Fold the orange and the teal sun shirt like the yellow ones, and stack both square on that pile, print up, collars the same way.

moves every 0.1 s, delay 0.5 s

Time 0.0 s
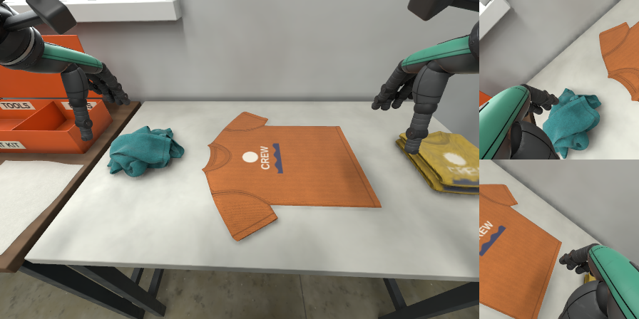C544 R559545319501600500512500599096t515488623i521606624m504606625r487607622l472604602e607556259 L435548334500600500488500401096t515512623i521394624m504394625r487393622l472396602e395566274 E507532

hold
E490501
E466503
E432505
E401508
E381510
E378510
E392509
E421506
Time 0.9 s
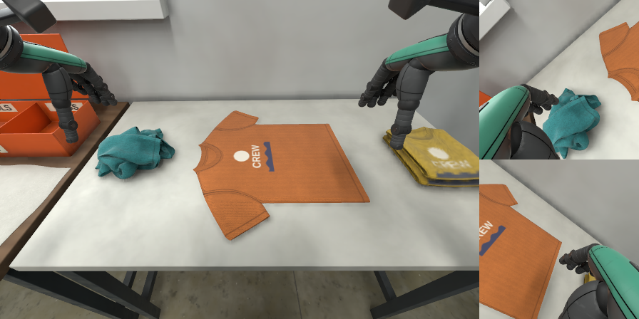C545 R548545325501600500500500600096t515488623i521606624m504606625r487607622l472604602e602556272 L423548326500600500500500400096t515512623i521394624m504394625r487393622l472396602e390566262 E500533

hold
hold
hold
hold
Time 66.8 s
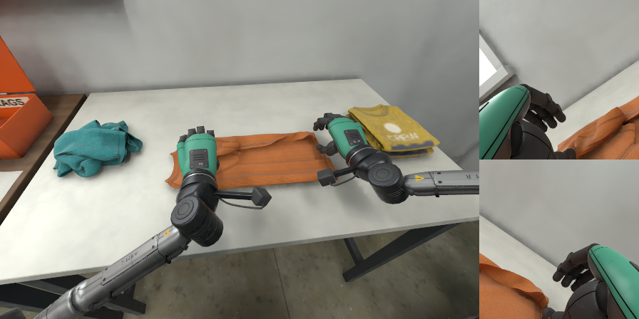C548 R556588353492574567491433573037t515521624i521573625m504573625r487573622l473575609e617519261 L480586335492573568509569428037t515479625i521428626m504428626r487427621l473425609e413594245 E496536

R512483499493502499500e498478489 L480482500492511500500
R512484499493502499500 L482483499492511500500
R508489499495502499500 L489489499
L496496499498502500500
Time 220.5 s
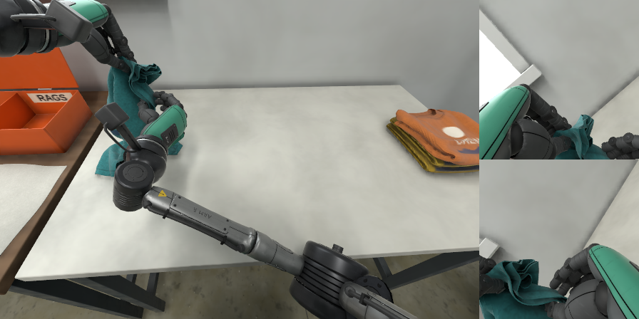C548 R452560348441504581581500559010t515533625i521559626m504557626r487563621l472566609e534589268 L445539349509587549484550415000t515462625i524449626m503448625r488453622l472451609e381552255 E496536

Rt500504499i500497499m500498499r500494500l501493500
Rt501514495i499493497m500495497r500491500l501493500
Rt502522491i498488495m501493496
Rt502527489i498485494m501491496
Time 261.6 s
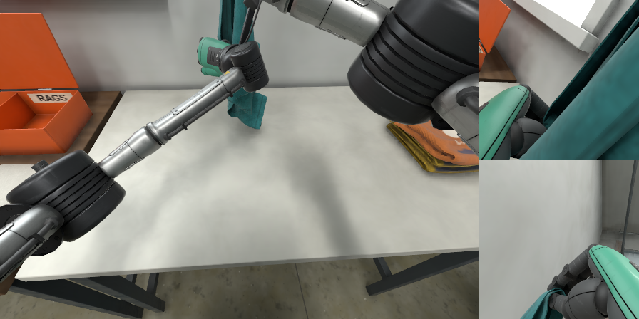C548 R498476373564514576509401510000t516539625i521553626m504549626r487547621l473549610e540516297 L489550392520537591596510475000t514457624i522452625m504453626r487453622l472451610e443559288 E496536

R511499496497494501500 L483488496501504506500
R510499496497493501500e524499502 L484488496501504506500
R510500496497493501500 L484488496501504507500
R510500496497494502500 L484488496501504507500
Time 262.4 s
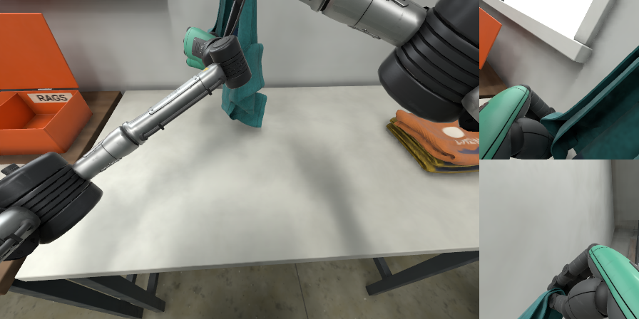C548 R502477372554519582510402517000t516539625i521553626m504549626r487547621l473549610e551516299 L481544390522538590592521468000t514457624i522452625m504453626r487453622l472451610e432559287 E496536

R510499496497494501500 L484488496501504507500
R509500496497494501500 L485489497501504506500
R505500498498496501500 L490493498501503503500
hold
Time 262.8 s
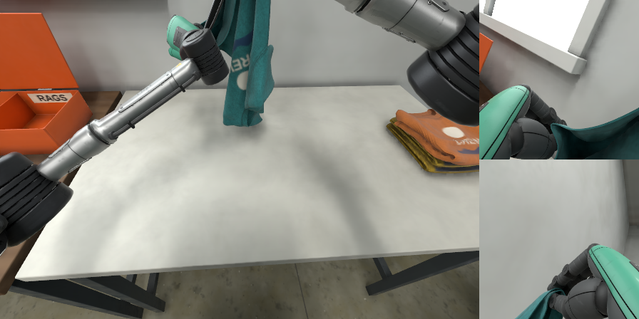C548 R506478370545524586510403522000t516539625i521553626m504549626r487547621l473549610e560518299 L474539388525539589587530462000t514457624i522452625m504453626r487453622l472451610e422557286 E496536

hold
Lt501500500i499498501m500496500r500496500l500496500
R501499499
Lm500497500
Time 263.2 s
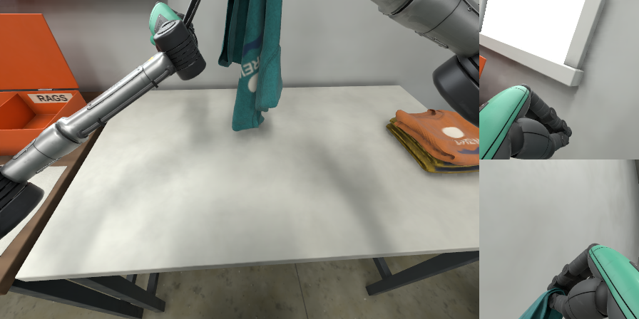C548 R509478369538528588509404527000t516539625i521553626m504549626r487547621l473549610e566519298 L468535387526540588583538458000t514457624i522452625m504453626r487453622l472451610e415556284 E496536

Lt502490497i499504498m500501499
Lt502487495i500506497m500503498
hold
hold
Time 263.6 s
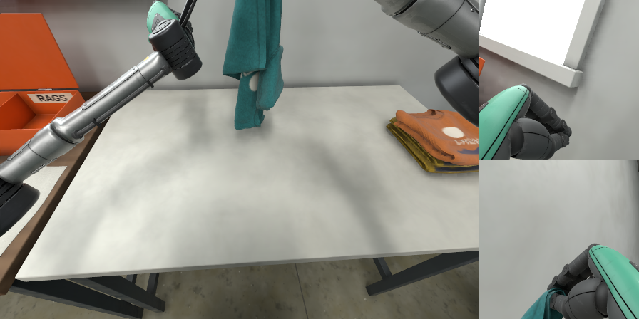C548 R509478369538528588509404527000t516539625i521553626m504549626r487547621l473549610e566519298 L468535387526540588582538458000t514459625i521450626m504451625r487451622l472448609e415556283 E496536

Lt502491498i499502499m500501500
Lt503490497i499502499
Lt503491498
Lt502494498i500501499
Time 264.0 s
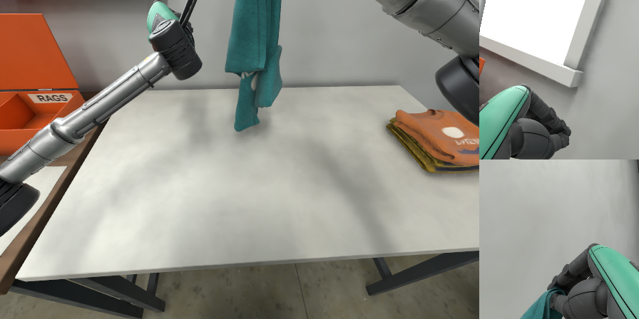C548 R509478369538528588509404527000t516539625i521553626m504549626r487547621l473549610e566519298 L468535387526540588583538458000t513458624i521451625m504450625r487449622l472447610e415556284 E496536

hold
Lt502495499i500500499m501500500
Lt502494499
Lt502493498
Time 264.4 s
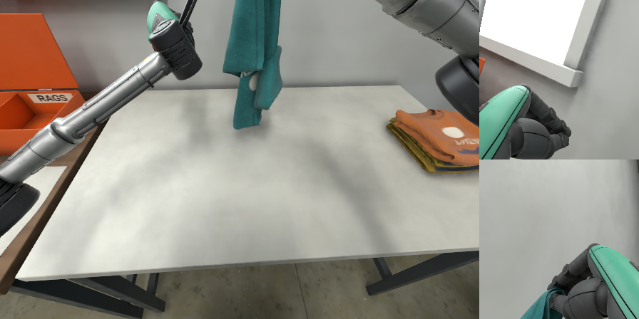C548 R509478369538528588509404527000t516539625i521553626m504549626r487547621l473549610e566519298 L468535387526540588583538458000t513458625i521451625m504450625r487449622l472447610e415556284 E496536

Lt502495498
Li500499500
Lt502492497i500501499m500501499
Lt503488497i500503499m500502499
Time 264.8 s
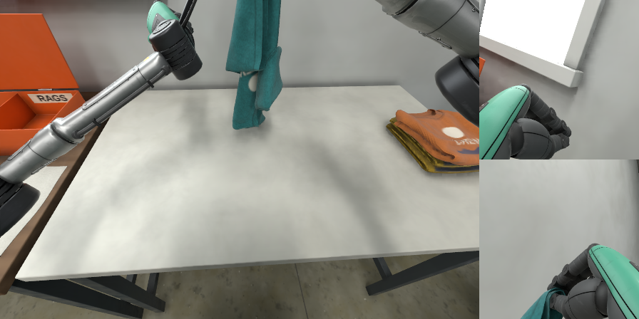C548 R509478369538528588509404527000t516539625i521553626m504549626r487547621l473549610e566519298 L468535387526540588582538458000t513459625i521452625m504450625r487449622l472447610e415556284 E496536

Lt503487496i499504498m500503498
Lt503489497i499503499m500502499
Lt502494498i500501499m500501499
Lt503489496i500504498m500502499
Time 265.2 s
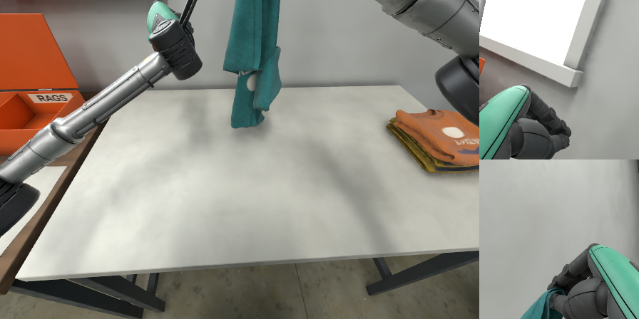C548 R509478369538528588509404527000t516539625i521553626m504549626r487547621l473549610e566519298 L468535387526540588583538458000t513459625i521451625m504450625r487449622l472447610e415556284 E496536

hold
Lt503491497i499503499
Lt503493497i499502499m500502499
Lt503491497
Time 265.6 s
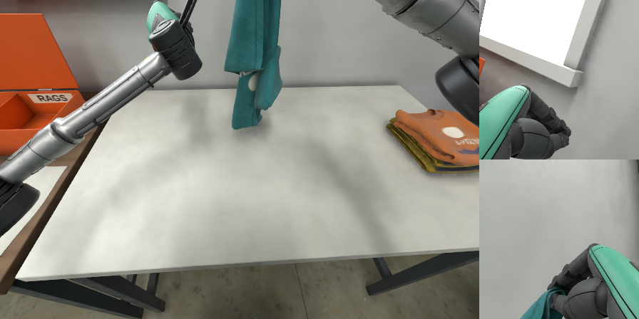C548 R509478369538528588509404527000t516539625i521553626m504549626r487547621l473549610e566519298 L468535387526540588583538458000t513458625i521451625m504450625r487449622l472447610e415556284 E496536

Lt503485495i500506498m500503499
Lt504482494i500507497m500504498
Lt504485495i500505498m500503499
Lt503492497i499503498m500502499
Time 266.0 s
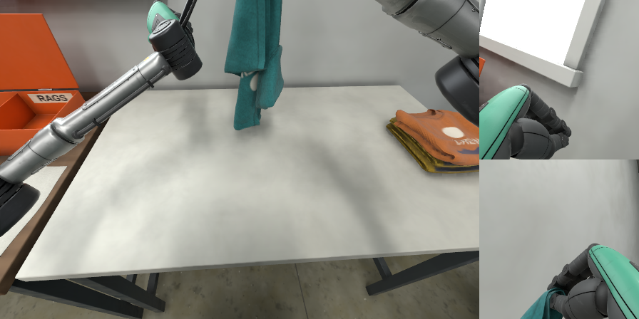C548 R509478369538528588509404527000t516539625i521553626m504549626r487547621l473549610e566519298 L468535387526540588583538458000t513458624i521451625m504450625r487449622l472447610e415556284 E496536

Lt503490496i498506497m501503498
Lt503488495i498507497
Lt504481492i499511495m501505497
Lt504478491i499513495m500506497
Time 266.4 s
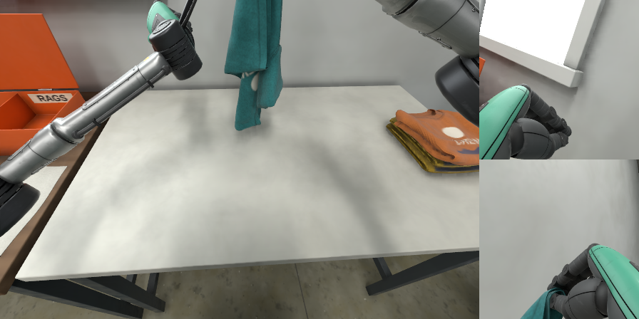C548 R509478369538528588509404527000t516539625i521553626m504549626r487547621l473549610e566519298 L468535387526540588583538458000t513456624i522450626m503450625r487449622l472447610e415556284 E496536

Lt504479491
Lt504481491i498512495
Lt503488495i499509496m501504498
Lt504489496i499509497
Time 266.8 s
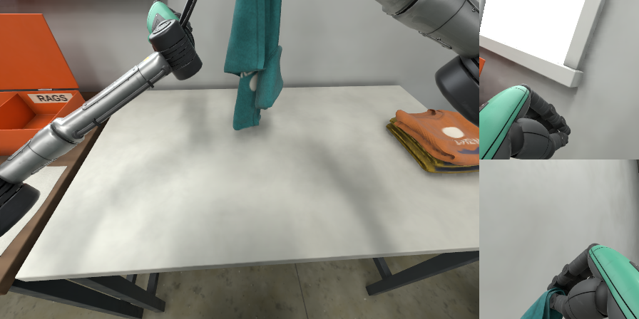C548 R509478369538528588509404527000t516539625i521553626m504549626r487547621l473549610e566519298 L468535387526540588583538458000t513455624i521449625m504449625r487449622l472447610e415556284 E496536

Lt504486494i499510496m501505498
Lt504485494i499510496
Lt503489496i500508497m501504499
Lt504488495i500508497m501504498
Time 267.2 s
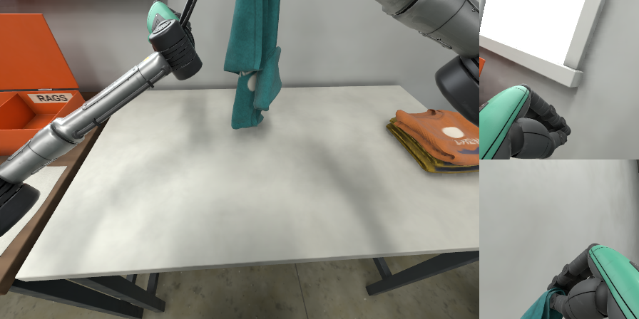C548 R509478369538528588509404527000t516539625i521553626m504549626r487547621l473549610e566519298 L468535387526540588583538458000t513454623i521449626m503449625r487449622l472447610e415556284 E496536

hold
hold
Lt503486494i498509496m500505497
Lt503485494i498510496
Lt503484494
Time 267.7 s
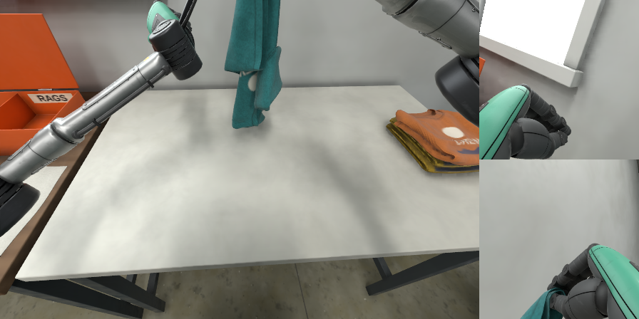C548 R509478369538528588509404527000t516539625i521553626m504549626r487547621l473549610e566519298 L468535387526540588583538458000t513455624i522449626m504449626r487449622l472447610e415556284 E496536

Lt504483493i499511496m501506498
Lt504485494i499510496m501505498
Lt504488495i499509496m501505498
Lt503491497i500507497m500504498
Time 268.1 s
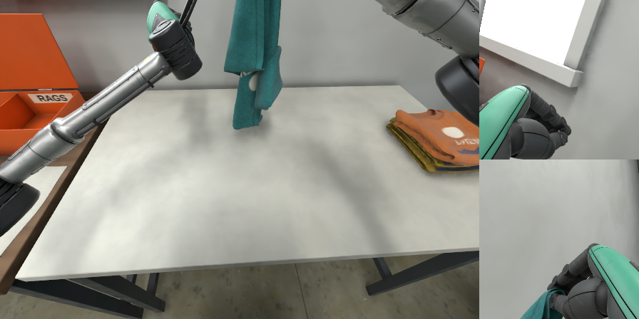C548 R509478369538528588509404527000t516539625i521553626m504549626r487547621l473549610e566519298 L468535387526540588583538458000t513455623i521449626m504449625r487449622l472447610e415556284 E496536

Lt504489496i500508497m500505498
Lt504486494i499510496m501505497
Lt503487495i499509497m501505498
Lt503488496i499508497m501504498
Lt503487495i499510496m500505498
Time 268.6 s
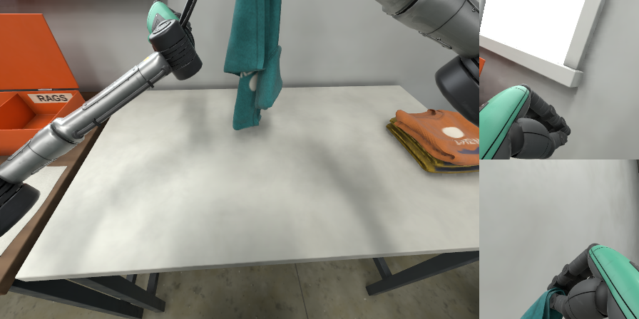C548 R509478369538528588509404527000t516539625i521553626m504549626r487547621l473549610e566519298 L468535387526540588583538458000t513455624i521449626m504449626r487449622l472447610e415556284 E496536

Lt503491497i499507497m500504498
Lt503492497
Lt503491496
Lt503490496
Lt503488495i498508497m501505498
Lt503486494i498510496m501505497
hold
Li499510496
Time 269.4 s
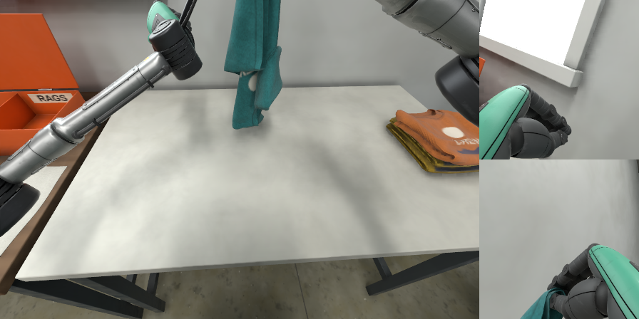C548 R509478369538528588509404527000t516539625i521553626m504549626r487547621l473549610e566519298 L468535387526540588583538458000t513454623i521449626m504449626r487449622l472447610e415556284 E496536

Lt504485494i499511496m500506497
Lt504484493i498511495
Lt503486494i498510496
Lt503488495i498509496m501505497
Lt504486494i499510496
hold
Lt504484493i498511495m501506497
hold
Lt504484493m500507497
Lt504482492i499513495
Li499513495
Lt504485494i499511496m501506497
Lt504490496i499509497m501505498
Lt504490496
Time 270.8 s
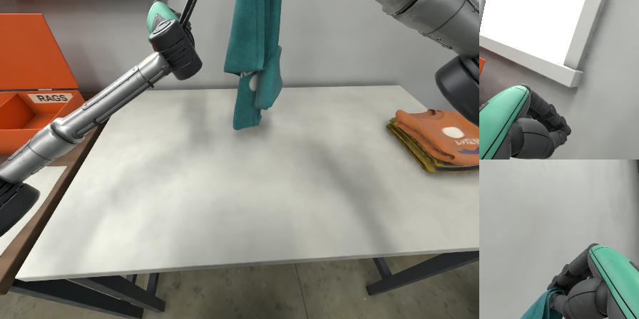C548 R509478369538528588509404527000t516539625i521553626m504549626r487547621l473549610e566519298 L468535387526540588583538458000t513453623i521449626m504448626r487449622l472447610e415556284 E496536

Lt503492497i499508497m501505498
Lt503495498i499506498m501504498
Lt503496498i499504498m500503498
Lt503494498i499504498m500503498
Lt503490497i499506498m500504498
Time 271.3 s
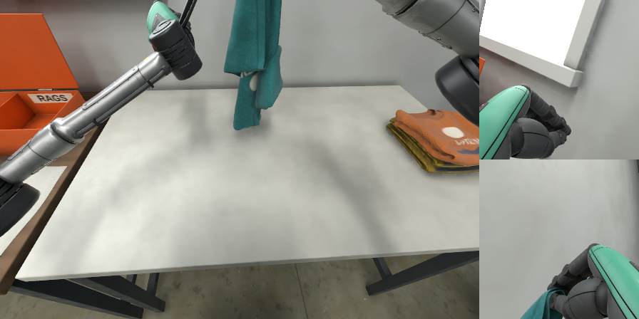C548 R509478369538528588509404527000t516539625i521553626m504549626r487547621l473549610e566519298 L468535387526540588583538458000t513453623i522449626m504448626r487449622l472447610e415556284 E496536

hold
hold
Lt503492497i499505498m501503498
Lt503494498i499504498
hold
Lt504490496i499506497m500504498
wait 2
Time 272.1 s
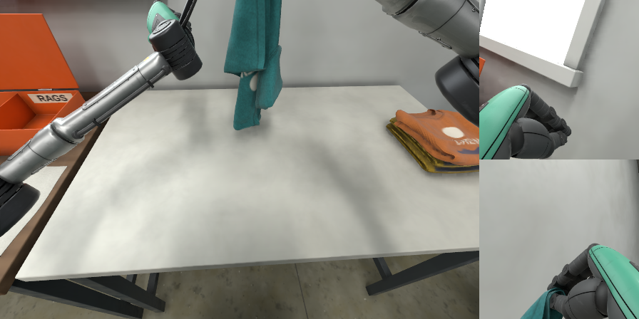C548 R509478369538528588509404527000t516539625i521553626m504549626r487547621l473549610e566519298 L468535387526540588583538458000t512455624i521450625m504448626r487449622l472447610e415556284 E496536

Lt504489496m501505498
Lt504488496
Lt504489496
Lt504490497i500505498m500504498
Lt504491497i500504498
Lt504492497
Lt503498500i500501500m501502499
hold
Lt503496499
Lt503493497i499504498m500503498
Lt503493497
Lt503489496i499507497m500505498
Lt504482493i499511496m501506497
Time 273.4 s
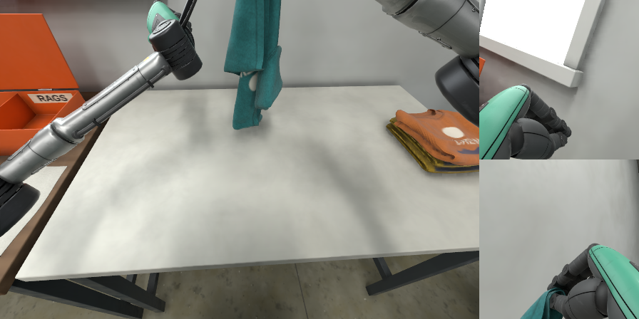C548 R509478369538528588509404527000t516539625i521553626m504549626r487547621l473549610e566519298 L468535387526540588583538458000t513456624i522450626m504449626r487449622l472447610e415556284 E496536

Lt504482492i498512495m501507497
Lt504489495i498508496m501505497
Lt503494498i498506498m500504498
Lt504489496i500508497m501506497
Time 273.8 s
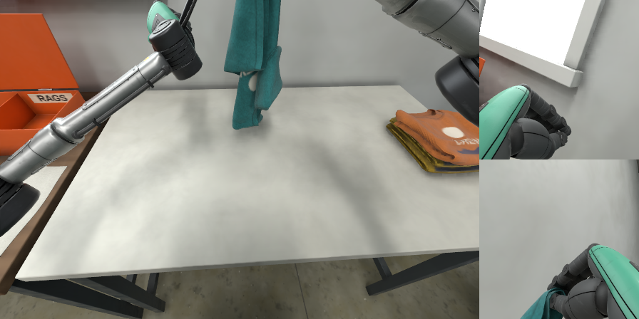C548 R509478369538528588509404527000t516539625i521553626m504549626r487547621l473549610e566519298 L468535387526540588583538458000t513454623i521449625m503449626r487449622l472447610e415556284 E496536

Lt505485494i499511496m501507497
Lt504490497i499508497m501505498
Lt504491497i499507497m500505497
Lt503493497i499506497m500505497
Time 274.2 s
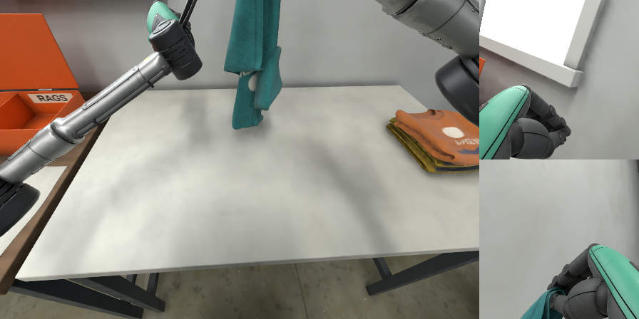C548 R509478369538528588509404527000t516539625i521553626m504549626r487547621l473549610e566519298 L468535387526540588583538458000t512453623i521449626m504448626r487449622l472447610e415556284 E496536

Lt503495498i499506498
Lt504490496i499508497m501506497
Lt504486494i499510496
Lt504490496i499508496
Lt504488495i499508496
Lt504487494i498510496m500507497
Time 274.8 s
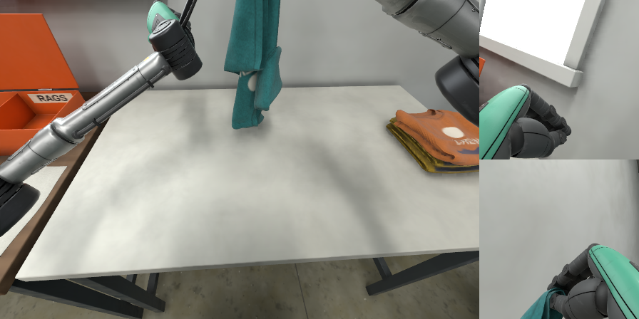C548 R509478369538528588509404527000t516539625i521553626m504549626r487547621l473549610e566519298 L468535387526540588583538458000t513453623i521449626m504448626r487449622l472447610e415556284 E496536

Lt504484493i498512495m500508496
L500500499i498511495m501507496
R498501500501501500500 L500501494500501499500t504495497i500502498m501499498r500493501l499494501
R496502500502503499500 L500502488500502498500t503517502i501483502m500490500r500482501l499483501
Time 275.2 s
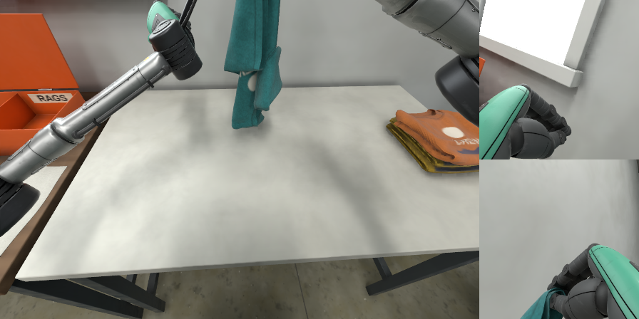C548 R509478369538528588509404527000t516539625i521553626m504549626r487547621l473549610e566519298 L468535387526540588583538458000t513452623i522449625m504448626r487449622l472447610e415556284 E496536

R495502500502504499500 L500503485501502497500t503529503i501474502m500480501r500479500l500477500
R494501500501504500500 L501503485501502496500i501477500m500478500r500479499l501480499
R495501500501504500500 L501503485501503496500t501521500i499486498r500488499e490504493
R496501500502504499500 L501503485500503497500r500493499l501494499
R495502500502504499500 L501503486500502497500i499498500
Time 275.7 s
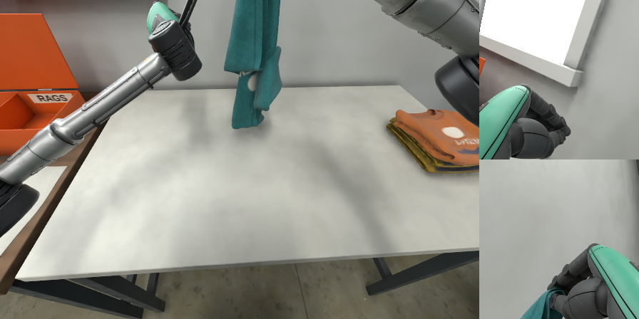C548 R509478369539528588509404526000t516539625i521553626m504549626r487547621l473549610e565519298 L468536385528540587582537457000t512451622i521448625m504446626r487446622l471444610e413557282 E496536

R495502500501505499500 L501502486501502496500t500502500
R495502500501505499500 L500503485501503496500
R496502500501504499500 L500503485501503497500
R496502500502504500500 L501503486500502497500
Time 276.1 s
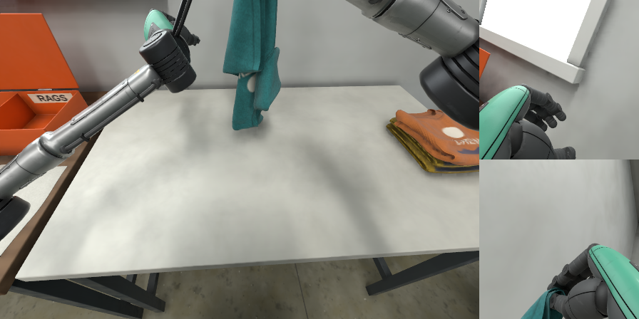C548 R507479369545525586510403523000t516539625i521553626m504549626r487547621l473549610e561519299 L469537379533537587583533454042t515481625i521424625m504424626r487423622l472422610e409560279 E496536

R496502501502504500500 L501503486500502497500
R495502501501504499500 L501504485501503497500e491502492
R495501500501504499500 L501503485501503496500
R495501500501504499500 L501503485500502496500
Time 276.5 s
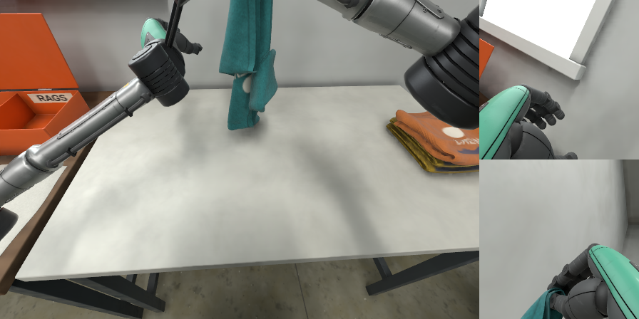C548 R505480369551523583510403521000t516539625i521553626m504549626r487547621l473549610e556519299 L469538372538534586583529452047t515484624i521422626m504423625r487421621l472420609e406563275 E496536

R496502500502504499500 L501503486500502497500
R496502500502504500500 L501503486501503497500
R496502501501504500500 L501503486501503496500
R495501500501504499500 L501503485501502496500
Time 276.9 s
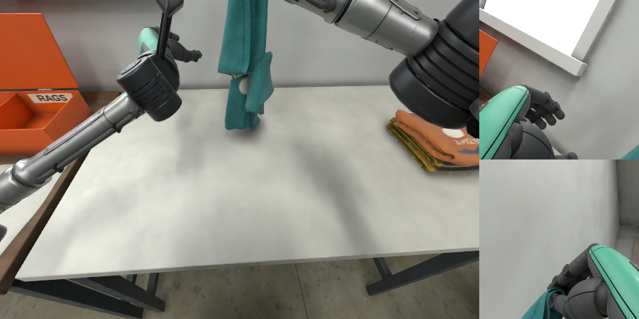C548 R503481370556521580510402518000t516539625i521553626m504549626r487547621l473549610e551518299 L470540366543532585582526449047t515484624i521422626m504423625r487421621l472420609e402564272 E496536

R495501500501504499500 L501503485501502497500e492501491
R495502500501504499500 L501503486500503497500
R496502501502504499500 L501503486500503497500
R496502501502504499500 L500503485501502497500
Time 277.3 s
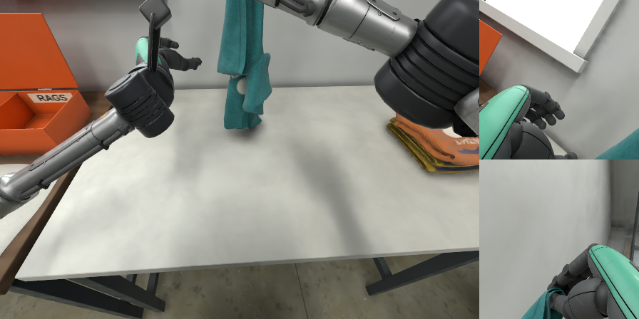C548 R502482370561518577511402515000t516539625i521553626m504549626r487547621l473549610e547518299 L470541360547529583581522446047t515484624i521422626m504423625r487421621l472420609e400567268 E496536

R496502501501504500500 L501503485501502496500
R495502500501504500500 L501503486501503496500
R496502500501504499500 L501503487500502497500
R498501500 L501502491500501498500
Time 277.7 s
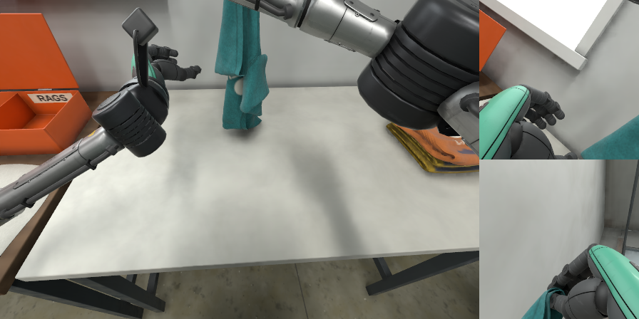C548 R500482370566516574510401513000t516539625i521553626m504549626r487547621l473549610e542518298 L471542354552526582580518443047t515484624i521422626m504423625r487421621l472420609e396568264 E496536

hold
hold
hold
hold
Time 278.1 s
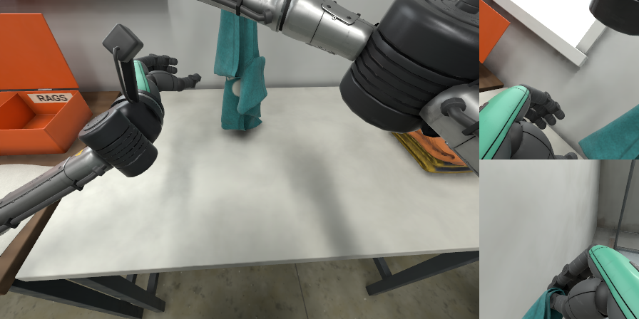C548 R498483370570514570510401510000t516539625i521553626m504549626r487547621l473549610e537519297 L471544347556522580579515441047t515484624i521422626m504423625r487421621l472420609e394569260 E496536

hold
hold
hold
hold
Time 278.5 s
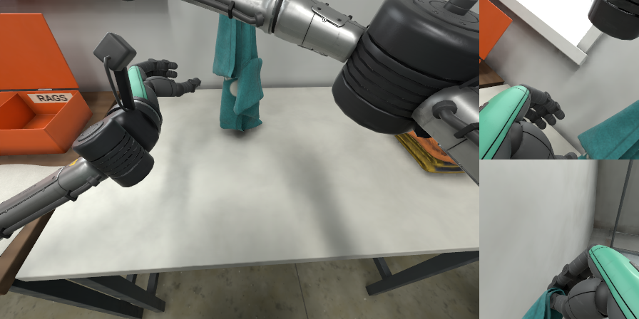C548 R498484370571514569510401510000t516539625i521553626m504549626r487547621l473549610e536519297 L471544346556521580579513440047t515484624i521422626m504423625r487421621l472420609e394570259 E496536

hold
hold
hold
hold
hold
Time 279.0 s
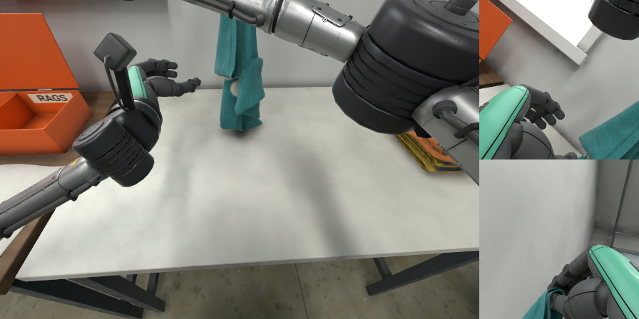C548 R498484370571514569510401510000t516539625i521553626m504549626r487547621l473549610e536519297 L471544346556521580579514440047t515484624i521422626m504423625r487421621l472420609e394570259 E496536

hold
L508501502500496500500t500497500i500503500m500503500r500503500l500503500
L516502505501491500500t500495500i500506500m500505500r500505500l500505500e527510522
L521502506501488500500t500495500m500505500l500505500e535510526
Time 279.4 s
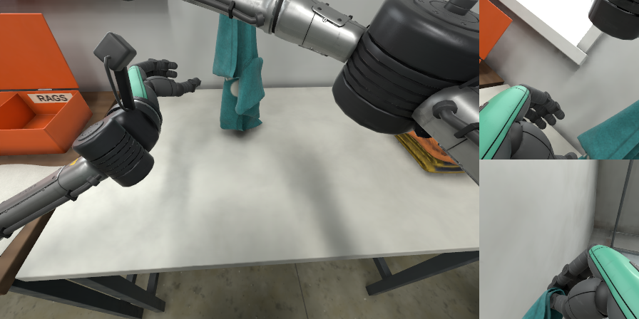C548 R498484370571514569510401510000t516539625i521553626m504549626r487547621l473549610e536519297 L471544346556521580579513440047t515484624i521422626m504423625r487421621l472420609e394570259 E496536

L520501505501488500500t500496500i500504500m500504500r500505500l500504500
L520501504501489500500m500501500
L520502505501489500500t500491499i500506499m500503499
L520502506501488500500t500499500i500501500m500501500l500501500
L520502506501488499500i500499500
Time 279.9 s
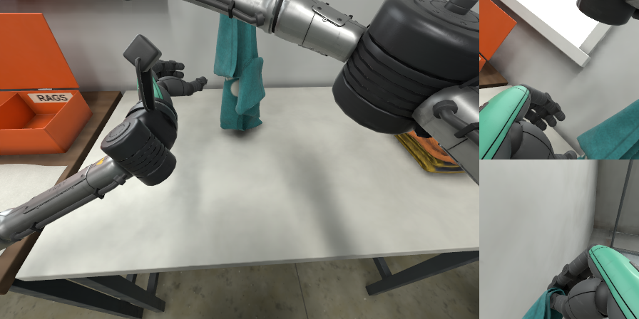C548 R498484370571514569510401510000t516539625i521553626m504549626r487547621l473549610e536519297 L476545348547520586585514450038t515480624i521427626m504427625r487425621l472424609e403573266 E496536

L520502505501489499500e541507508
L518501505501490500500e539506506
L512501506501492500500e526501505
L505500508
